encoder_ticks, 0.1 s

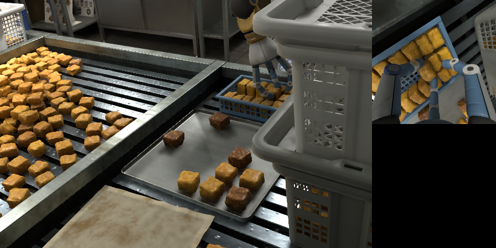R joints 64 23 59 123 6 48 -41, 413 17 68, 0 41 -91, 87 46 20, 43, tips 0 -32 147, 23 13 146, -26 16 146. Torso joints 388. Base. Camera 1372 419 590, -68 -52 -51, -56 82 -10
2780,2310,2721,3447,2113,2593,1586,43,0,-32,147,23,13,146,-26,16,146,388,0,0,2048

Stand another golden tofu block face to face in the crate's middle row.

2781,2309,2721,3447,2114,2594,1585,42,0,-31,147,24,13,145,-25,15,146,389,0,0,2048
